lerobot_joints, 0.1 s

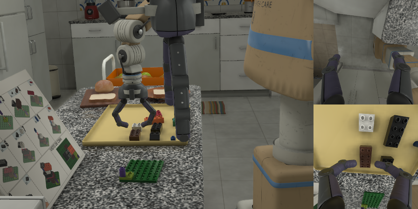R joints 89 45 -122 86 -56 0 -42, 392 -383 42, 0 0 -100, -99 10 0, 39, tips 0 -28 130, 0 28 130. L joints 142 -11 124 113 49 38 -101, 334 424 324, 0 0 -100, 0 -100 0, 126, tips 0 75 146, 0 -74 147. Torso joints 529. Base. Camera 383 943 473, -5 -96 -26, -100 6 -4
{"right_j1.pos": 88.8, "right_j2.pos": 44.9, "right_j3.pos": -122.4, "right_j4.pos": 86.2, "right_j5.pos": -56.0, "right_j6.pos": 0.4, "right_j7.pos": -42.3, "right_grip.pos": 31, "right_thumb_x.pos": 0.0, "right_thumb_y.pos": -28.3, "right_thumb_z.pos": 130.0, "right_index_x.pos": 0.0, "right_index_y.pos": 27.6, "right_index_z.pos": 130.4, "left_j1.pos": 142.3, "left_j2.pos": -10.6, "left_j3.pos": 123.9, "left_j4.pos": 113.2, "left_j5.pos": 49.5, "left_j6.pos": 38.0, "left_j7.pos": -101.2, "left_grip.pos": 100, "left_thumb_x.pos": 0.0, "left_thumb_y.pos": 74.5, "left_thumb_z.pos": 146.0, "left_index_x.pos": 0.0, "left_index_y.pos": -74.1, "left_index_z.pos": 146.5, "t1.pos": 529.3, "forward.pos": 0.0, "left.pos": 0.0, "turn_left.pos": 0.0}

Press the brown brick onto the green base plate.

{"right_j1.pos": 87.6, "right_j2.pos": 44.6, "right_j3.pos": -122.6, "right_j4.pos": 84.6, "right_j5.pos": -54.8, "right_j6.pos": 0.8, "right_j7.pos": -43.6, "right_grip.pos": 31, "right_thumb_x.pos": 0.0, "right_thumb_y.pos": -28.9, "right_thumb_z.pos": 130.0, "right_index_x.pos": 0.0, "right_index_y.pos": 28.0, "right_index_z.pos": 130.2, "left_j1.pos": 142.3, "left_j2.pos": -10.6, "left_j3.pos": 123.9, "left_j4.pos": 113.3, "left_j5.pos": 49.5, "left_j6.pos": 38.0, "left_j7.pos": -101.2, "left_grip.pos": 100, "left_thumb_x.pos": 0.0, "left_thumb_y.pos": 74.5, "left_thumb_z.pos": 146.0, "left_index_x.pos": 0.0, "left_index_y.pos": -74.1, "left_index_z.pos": 146.5, "t1.pos": 529.3, "forward.pos": 0.0, "left.pos": 0.0, "turn_left.pos": 0.0}
